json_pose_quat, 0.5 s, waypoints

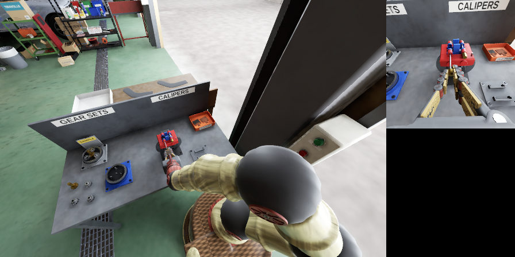R 453 190 210, 83 5 -56, 6 -100 0, 12. Camera 44 169 931, 58 -20 -79, -32 -95 0
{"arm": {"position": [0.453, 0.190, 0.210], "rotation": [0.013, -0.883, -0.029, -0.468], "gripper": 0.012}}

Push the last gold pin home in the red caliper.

{"arm": {"position": [0.456, 0.190, 0.215], "rotation": [0.012, -0.894, -0.029, -0.447], "gripper": 0.000}}
